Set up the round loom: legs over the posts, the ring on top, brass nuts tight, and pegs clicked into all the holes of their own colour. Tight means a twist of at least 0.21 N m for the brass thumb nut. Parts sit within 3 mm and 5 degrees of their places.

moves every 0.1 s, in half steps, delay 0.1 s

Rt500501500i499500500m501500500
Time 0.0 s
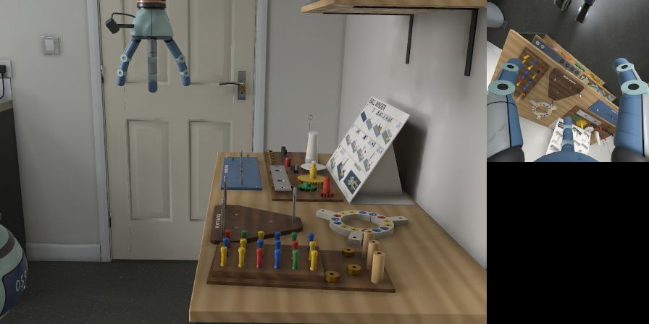C515 R454526525500600500484500599142t500418647i571541647m429541647e378454483

R500502500t500512500i490494500m510494500
R500504500
Rt500511500i491495500m509495500
Rt500507499i491495499m509495499
Rt500506500i491495500m509495500
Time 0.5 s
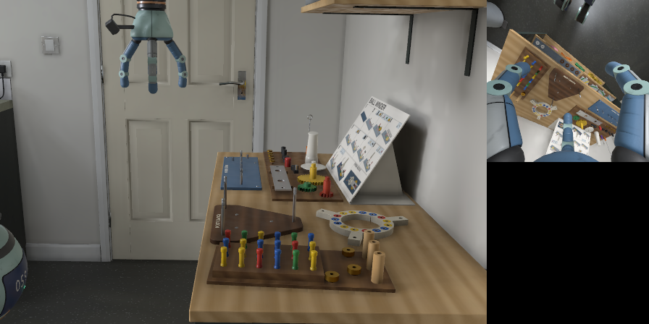C515 R454526525500600500484500599124t500430647i561535647m439535647e378454484

Rt500505500i491495500m509495500
Rt500506500i490494500m510494500
Rt500507500i490494500m510494500
Rt500508500i490494500m510494500 B501500499
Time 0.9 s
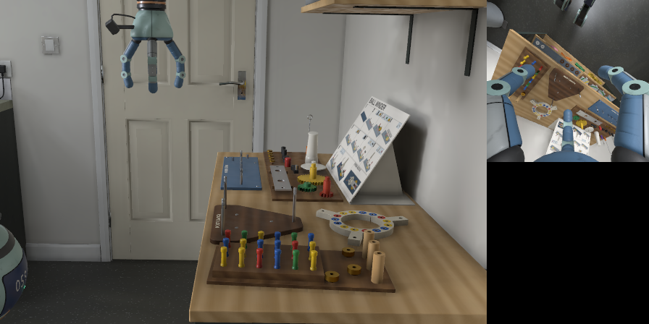C515 R454526525500600500484500599104t500437647i551529647m449529647e378454484

Rt500508500i490494500m510494500 B509502495
Rt500508500i490494500m510494500 B523504487
Rt500508500i490494500m510494500 B538507479
Rt500508500i489494500m511494500 B549509473
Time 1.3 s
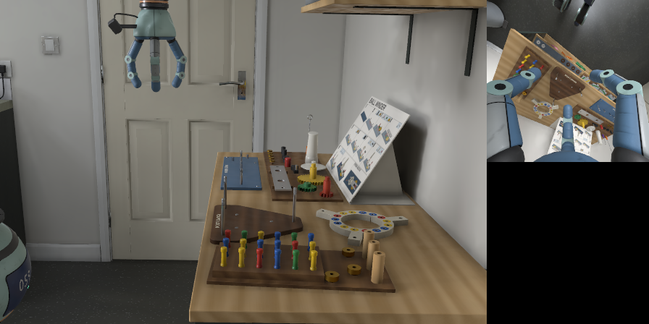C515 R457526524501600501486499599079t500447647i539522647m461522647e382454485

Rt500511500i489494500m511494500 B553509470
Rt500512500i489494500m511494500 B550508472
Rt500512500i495497500m505497500 B541507477
Rt500512500i496497500m504497500 B527505484
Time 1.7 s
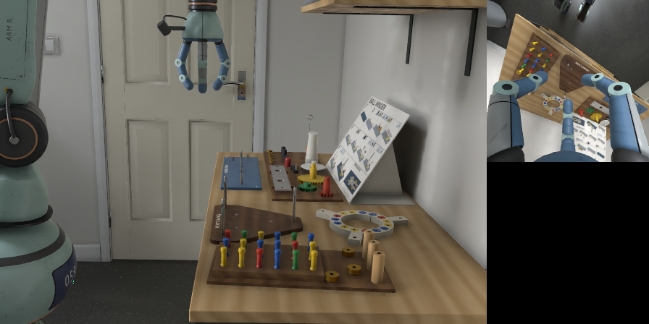C515 R483527524500600500495500600053t500459647i527515647m473515647e403454491

Rt500509500i499499500m501499500 B510502493
Rt500510497i485491494m515491494
Rt500505500i499500500m501500500
Rt500512496i486492494m514492494
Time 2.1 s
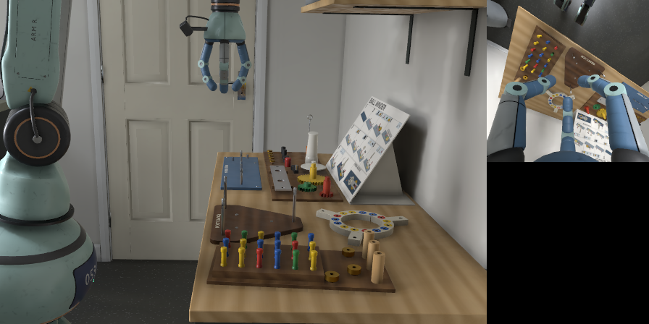C515 R491527523500600500498500600036t500471646i521512646m479512646e410454493

Rt500500501i506504502m494504502
hold
hold
Rt500498501
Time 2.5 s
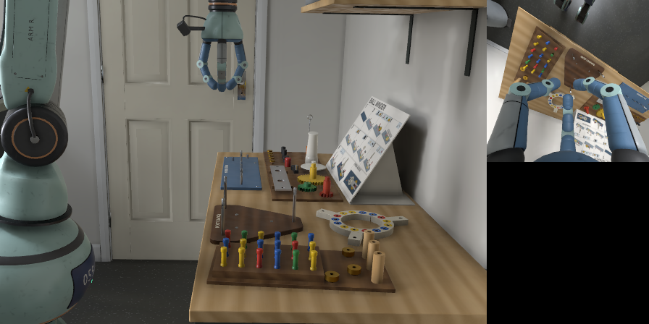C515 R491526523500600500497500600028t500476646i518510645m482510645e410454493

hold
hold
R519516497
R541534492
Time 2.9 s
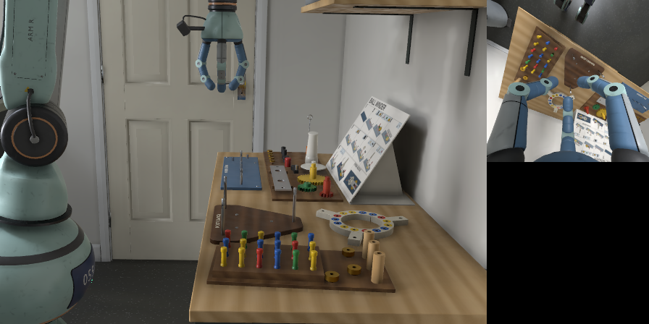C515 R491526523500600500497500600035t500474646i522513646m478513646e410454493

R564550489
R579562486
R587570483
R587570483
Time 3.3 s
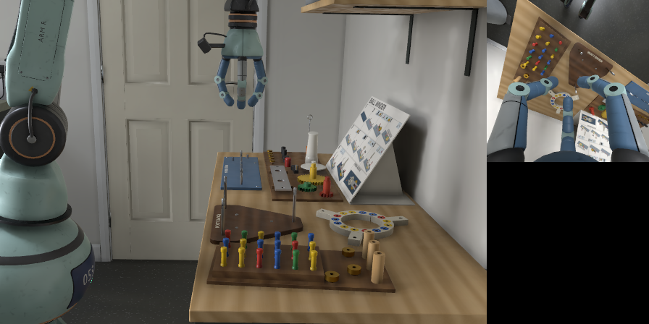C515 R501535521500600501497499600035t500474646i522513646m478513646e422456497

R587570483
R587570483
R585570484
R585570484
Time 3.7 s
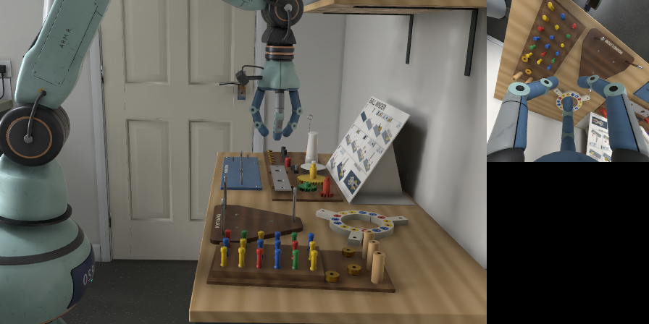C515 R522552517499600500497499600036t500474646i522513646m478513646e442463500

R587570483
R590570484
R588570485
R587570483
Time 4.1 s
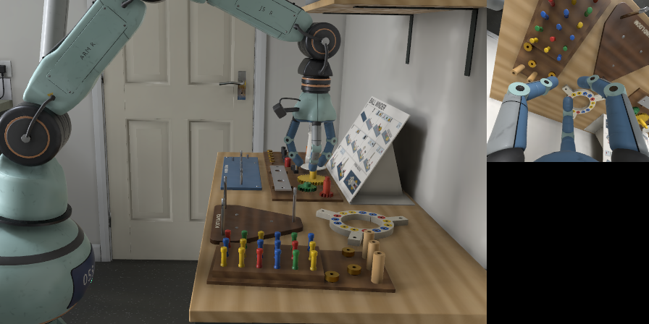C515 R541568513499600501497499600036t500474646i522513646m478513646e461476501

R587570483
R585570484
R584570485
R578570487
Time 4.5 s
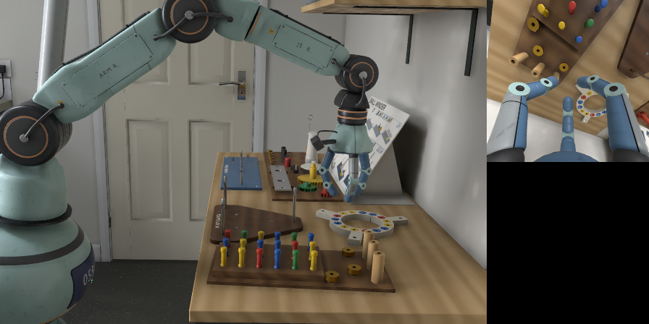C515 R560583509499600500498500600036t500474646i522513646m478513646e478495500

R549564491
R519552497
R506526501
hold
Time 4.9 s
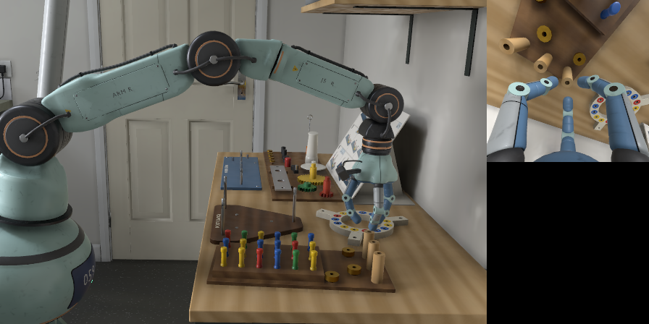C515 R571597507499600500497500600036t500474646i522513646m478513646e488512500

R500500500
hold
hold
hold
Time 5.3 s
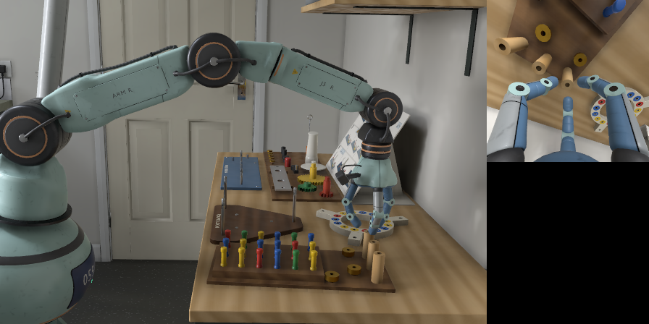C515 R571598507500600500497500600036t500474646i522513646m478513646e488512500

hold
R500512500t500505500i496498500m504498500
R502522499
R502526499t500505500i496498500m504498500
R500522500t500505500i496498500m504498500
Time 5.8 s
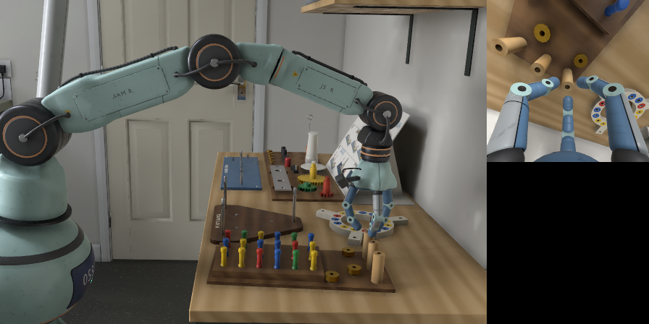C515 R571600507500600500497500600030t500478647i520512646m480512646e488513500

R500512500t500505500i496498500m504498500
Rt500505500i496497500m504497500
Rt500505500i496497500m504497500
Rt500505500i496497500m504497500
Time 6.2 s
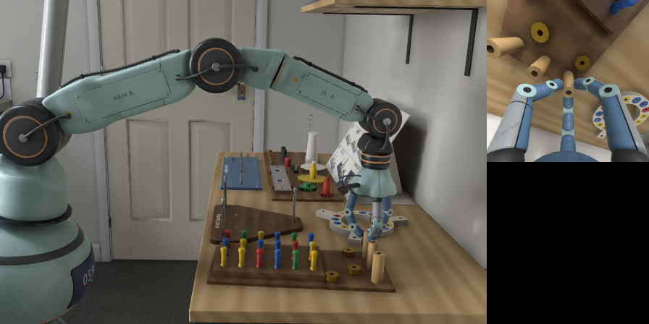C515 R572603507500600500497500600020t500483647i516510646m484510646e489515500

Rt500503498i496498498m504498498
R500498500t500508495i490494494m510494494
R500478500t500512493i484491490m516491490
R495454503
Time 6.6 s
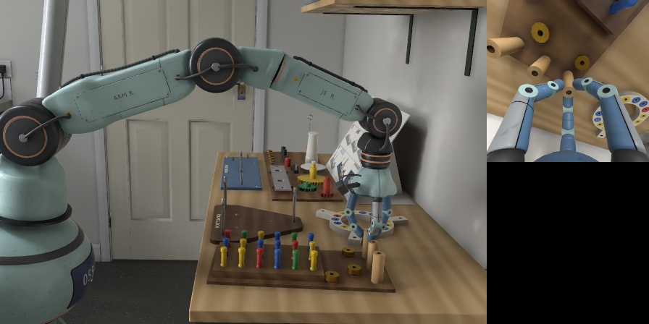C515 R571602507500600500497500600016t500485646i514509646m486508646e489515500

R471448524
R444454549i485491491
R428464565m515493492
R421474569
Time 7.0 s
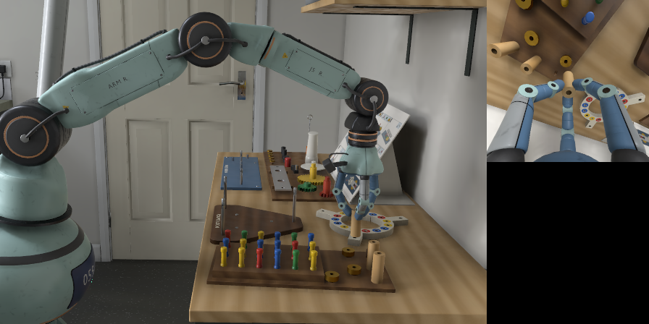C515 R563592514501600500498500600015t500485646i514508646m486508646e483503502

R418478571
R416478572
R416478572
R418478571
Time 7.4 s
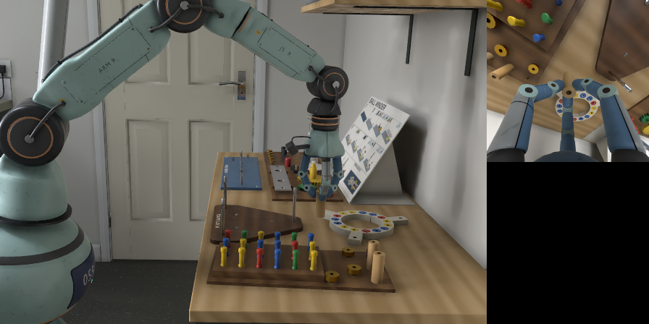C515 R545587530501600500498500600015t500485646i514508646m486508646e471487508

R419478570
R419478570
R419478570
R419480570
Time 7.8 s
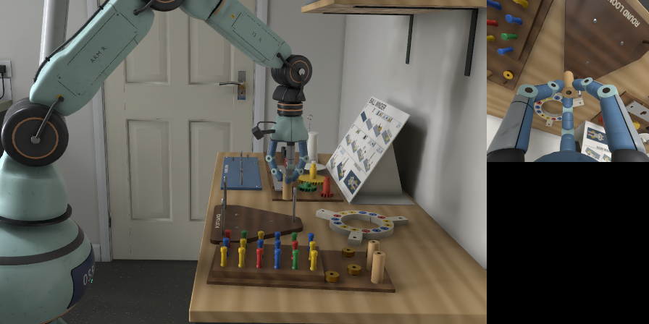C515 R527582546501600500498500600015t500485646i514508646m486508646e460477513

R418480571
R419478573
R419478573
R421478569
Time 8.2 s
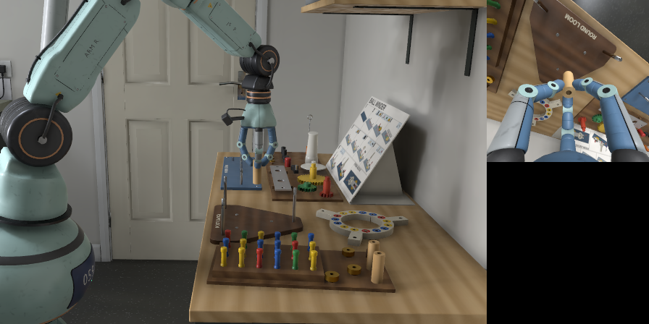C515 R510578562501600500498500600015t500485646i514508646m486508646e450471517

R419480570
R424484567
R446504545
R472522523
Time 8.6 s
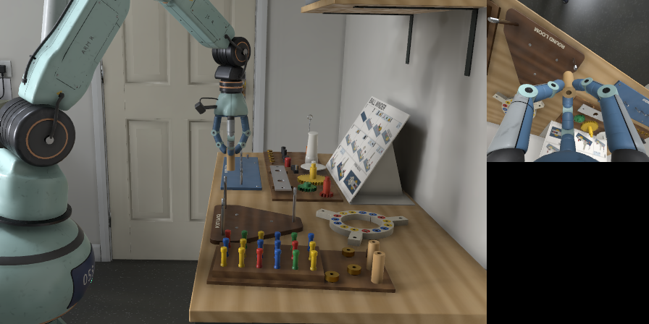C515 R493574577501600500498500600015t500485646i514508646m486508646e442468521

R491520508i485490491m515494492
hold
R500500500
hold
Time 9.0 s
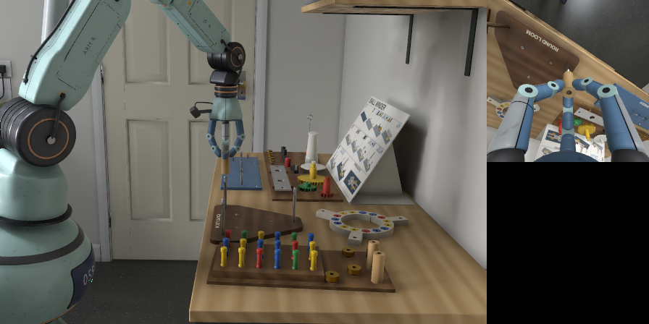C515 R491577578500600500498500600016t500485646i514508646m486508646e442468522

hold
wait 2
R501508497501500502500
R502516496502500503500
R503520498
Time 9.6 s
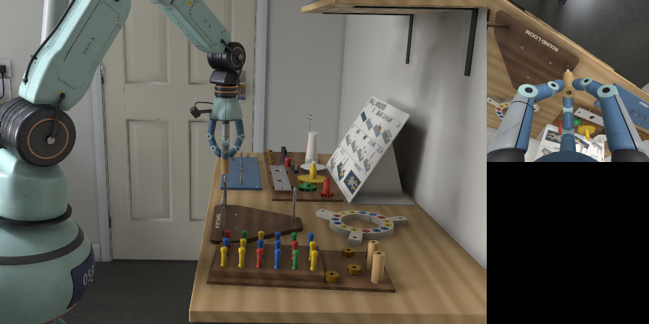C515 R491578578499600501498499600016t500485646i514508646m486508646e443468523

R500518500
R500510500
R500504500
hold
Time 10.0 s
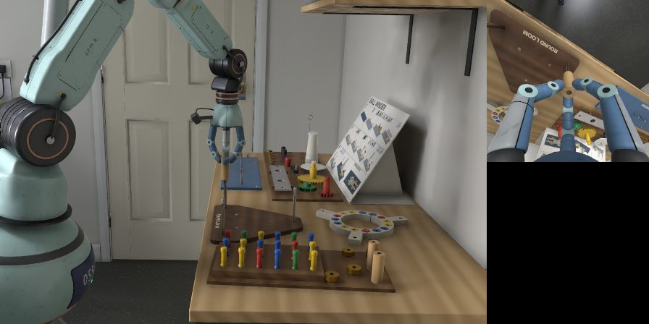C515 R491581578498600501498499600016t500485646i514508646m486508646e444470523

hold
R500518500
R500538500
R500556500
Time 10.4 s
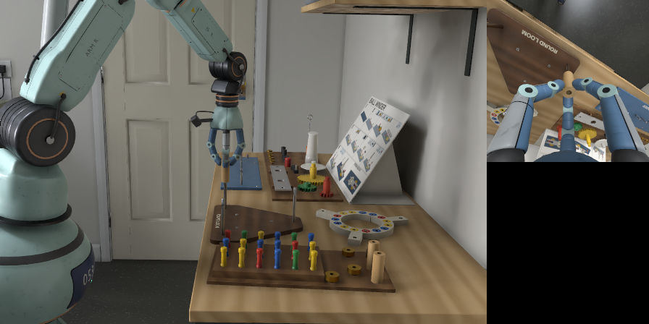C515 R491584578498600501498499600016t500485646i514508646m486508646e445470524

R500566500i484492490
R500566500
R500558500
R500542500
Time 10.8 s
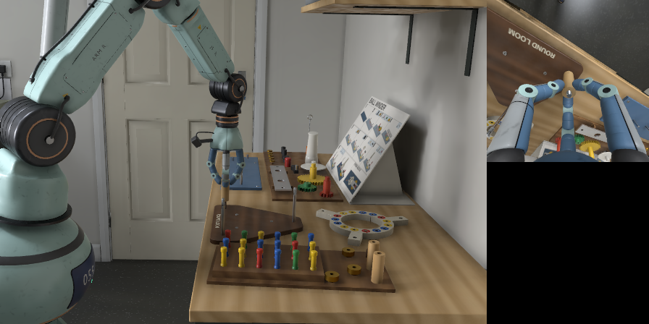C515 R491598578498600501498499600015t500485646i514508646m486508646e450475529

R500526500
R499512498
hold
hold
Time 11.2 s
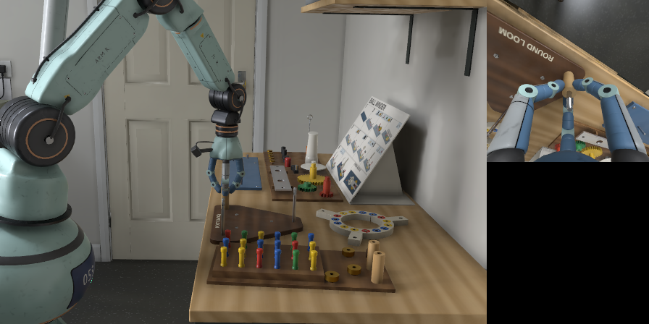C515 R491602578499600501498499600015t500486646i514509645m487508646e452478531

R500502500t500508496i488493494m511495494
R500500500t500503499i496498498m504498498
Rt500499500i501500500m499500500
R500498500t500497500i503501500m497501500
R500476500t500495500i504502500m496502500
R502450499t500490500i507504500m493504500
R508426490i505503501
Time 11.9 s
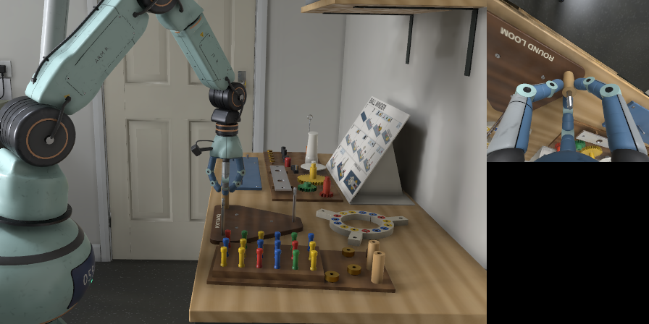C515 R491600578499600501498499600021t500483646i517510646m484509646e451477530

R522418478
R546448453m498501501
R568488429498502501500t500500501
R578504419
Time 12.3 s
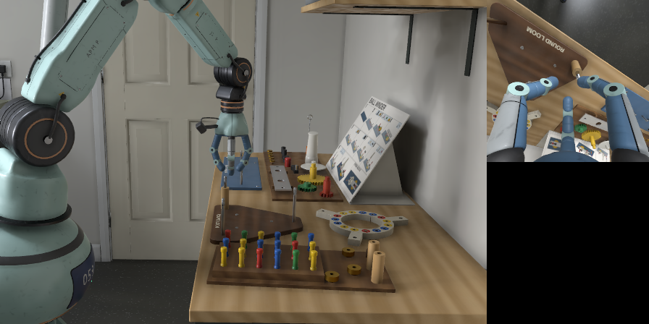C515 R496586572499600502498498600035t500474646i522513647m478513646e447471523

R580506418
R577508418499500498500
R580508418
R580506418
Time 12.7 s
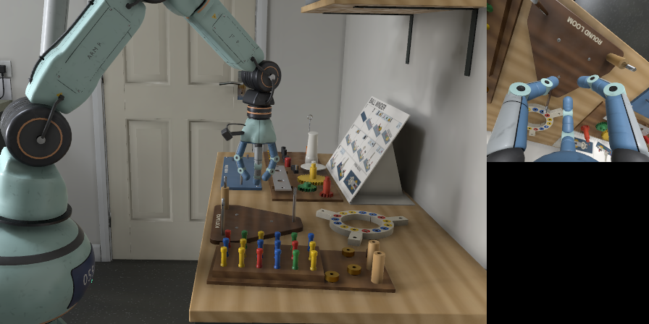C515 R513587554498600501498499600035t500475647i522513647m478513647e454474516

R578506419
R577506420499502498500
R576506419
R577506418
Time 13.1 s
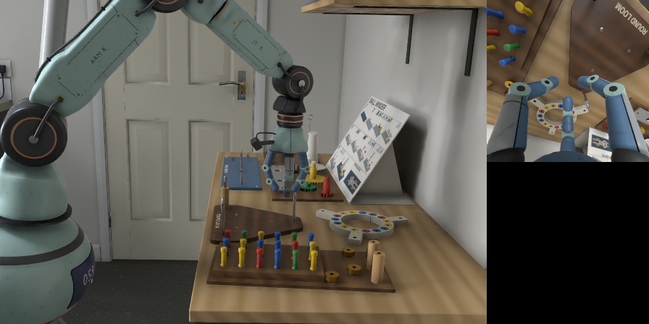C515 R530588536498600501499499600035t500475647i522513647m478513647e463479510

R578506419
R578508419
R578508419498500497500
R578506419
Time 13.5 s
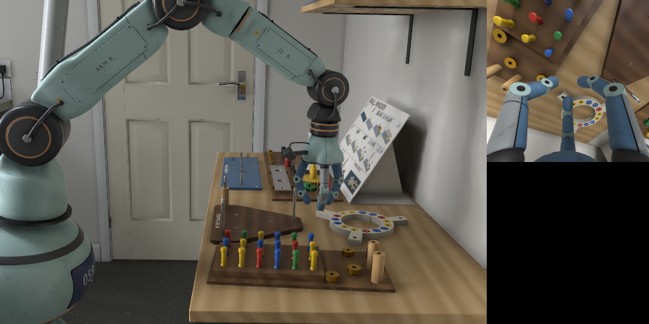C515 R548590518498600501499499600035t500475647i522513647m478513647e472487504

R578506419499502498500
R577510420
R570514425
R546528450
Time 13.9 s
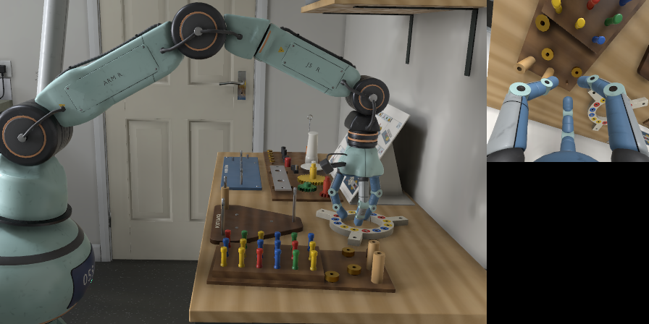C515 R564591500499600501500499600035t500475647i522513647m478513647e483502496

R518538481
R505526497
R501508502
R501500502499500498500
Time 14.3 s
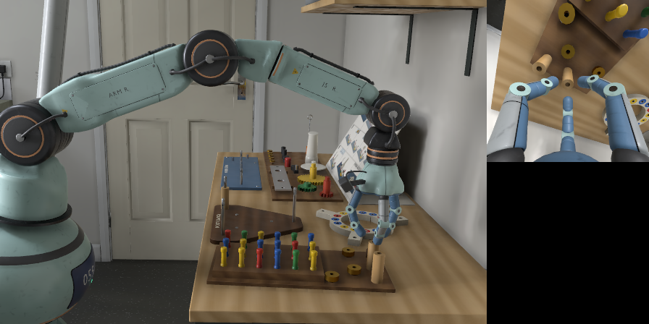C515 R571598493499600501500499600035t500475647i522513647m478513647e487511493

hold
hold
hold
hold
R500512500t500506500i495497500m505497500
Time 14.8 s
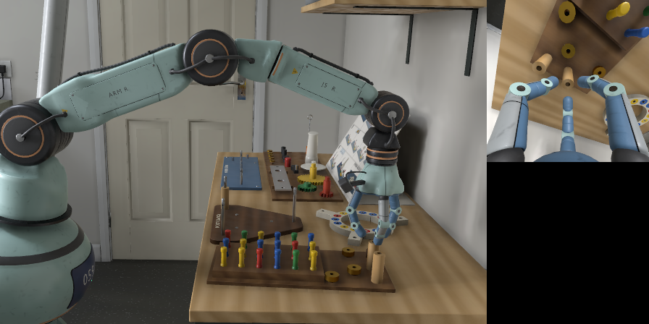C515 R571598493500600500500500600035t500475647i522513647m478513647e487511493

R499524498
R500526500t500506500
R500522500t500506500i495497500m505497500
Rt500506500i495497500m505497500
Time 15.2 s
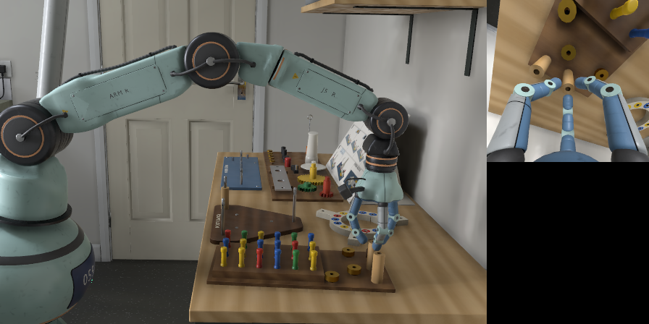C515 R571602493500600500500500600025t500480647i518511647m482510647e488512493

R500504500t500506500i495497500m505497500
Rt500501500i497498500m503498500
Rt500506497i493496496m507496496
Rt500510494i487493492m513493492
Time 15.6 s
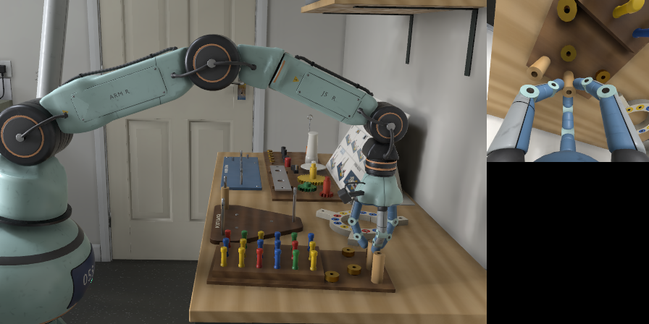C515 R571603493500600500500500600018t500484648i515509648m485509648e488513493

R500498500t500515492i483490489m517490489
R500478500t500513493m516491490
R495456503
R473444513m516492491
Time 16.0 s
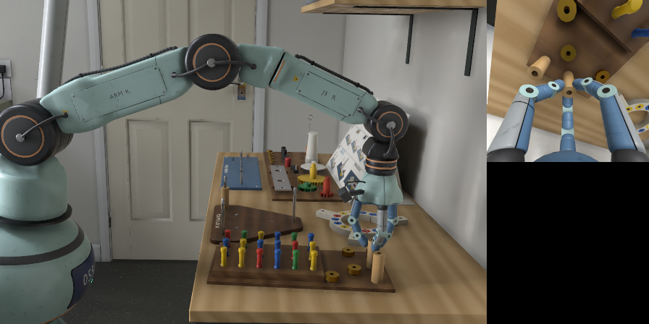C515 R571601493500600500500500600015t500486646i514508646m486507646e488512493

R447444525
R425454535
R412470541
R407476545
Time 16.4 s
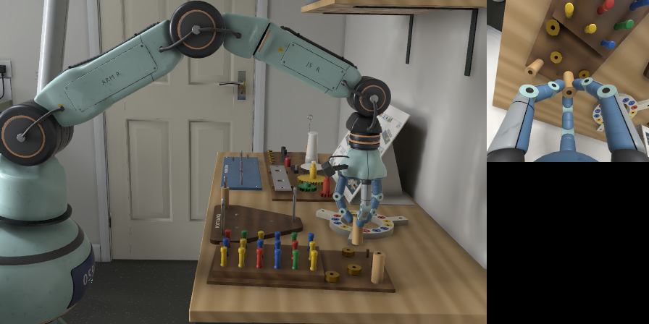C515 R561590498501600500500500600015t500486646i514508646m486507646e479496496

R408476542
R409476544
R407476545
R409478544
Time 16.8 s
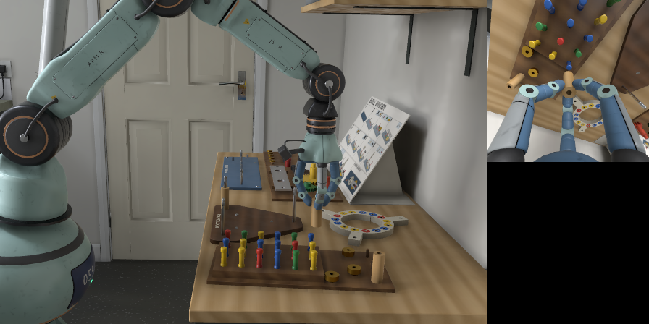C515 R543585507501600500500500600015t500486646i514508646m486507646e465479500

R409478544
R409476544
R409476544
R409476544m516493491
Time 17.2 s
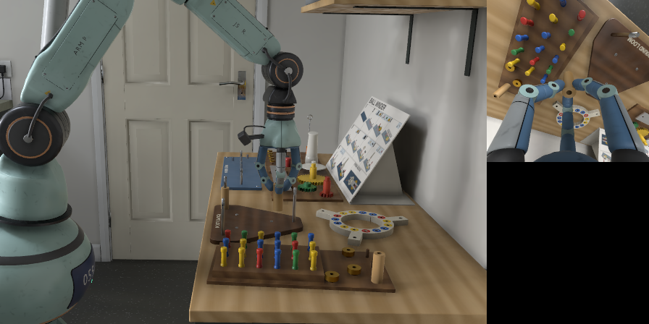C515 R520580518501600500500500600015t500486646i514508646m486507646e450468502

R409476544
R409478544
R417484541
R442502529
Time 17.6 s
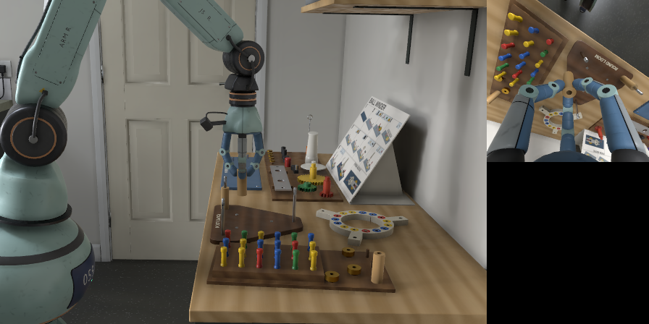C515 R500575528501600500500500600015t500486646i514508646m487508646e434460502

R471520514
R492520506
hold
hold
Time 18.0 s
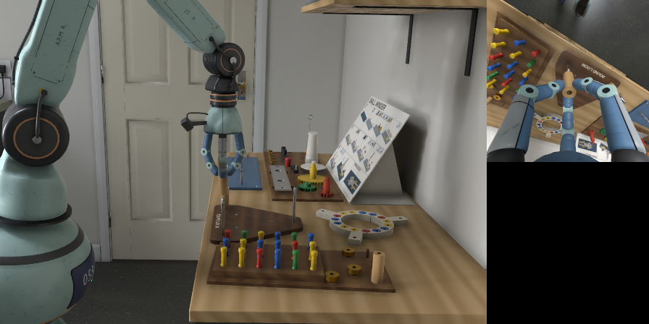C515 R491577532500600500500500600015t500486646i515508646m487508646e431459502

hold
hold
hold
hold
R500508500502500503500
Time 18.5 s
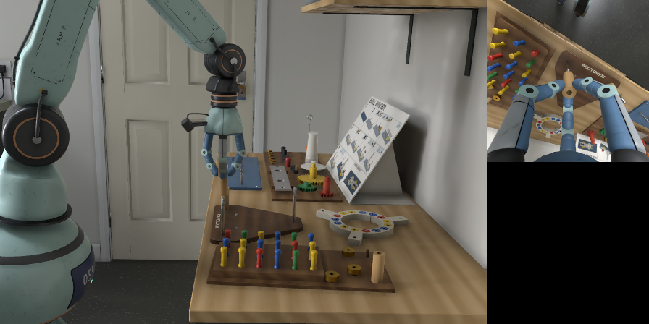C515 R492577532500600500500500600015t500486646i515508646m487508646e431459502

R502516499505500504500
R503520498
R502518499
hold
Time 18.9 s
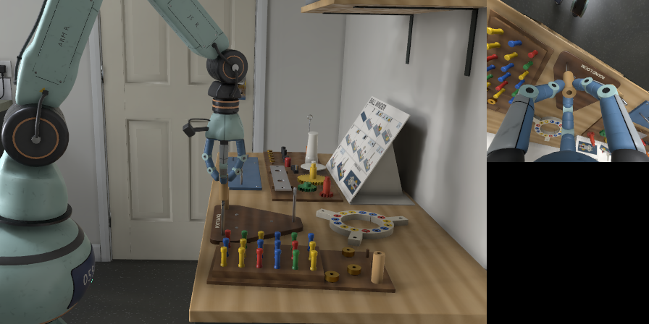C515 R492580532498600502500498600015t500486646i515508646m487508646e434460502

R500504500
hold
hold
R500516500i483489490m516494492
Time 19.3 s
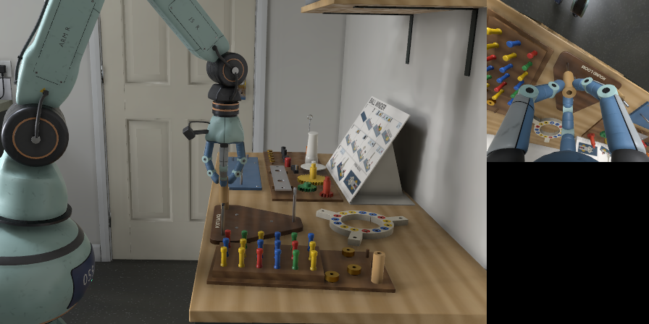C515 R492581532498600502500498600015t500486646i515508646m487508646e435461503

R500538500
R500556500
R500566500
R500566500
